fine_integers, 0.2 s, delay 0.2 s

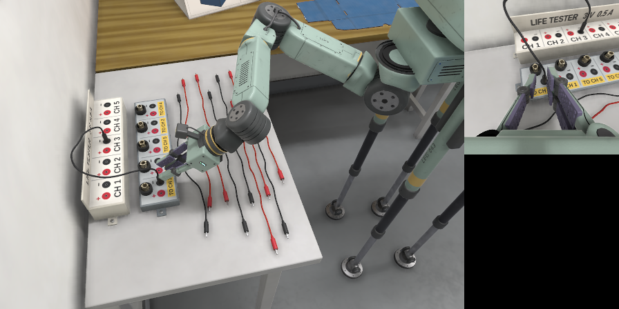R 824 168 93, 76 -8 -65, -12 -99 -1, 20. Base. Camera 728 667 772, -7 -61 -79, -99 12 0
82443,16824,9254,28109,-1733,12951,1983,0,0,0

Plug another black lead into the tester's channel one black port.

80565,19603,10853,27560,-6918,9341,1986,-15,-3,0
